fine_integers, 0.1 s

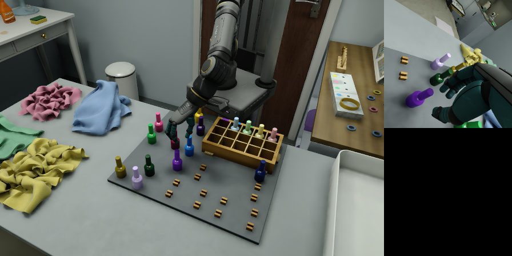R 506 178 908, -2 -3 -100, 91 -42 0, 24, tips 12 21 105, 20 58 106, 5 58 105. Base. Camera 948 589 1439, -59 -50 -64, -65 76 1
50617,17813,90828,26351,16869,-426,2385,1237,2138,10453,2039,5792,10557,531,5774,10507,0,0,0

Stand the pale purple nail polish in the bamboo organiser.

57394,16178,89986,26425,16942,-179,2398,1237,2073,10452,2030,5825,10552,529,5780,10504,1,-5,-5
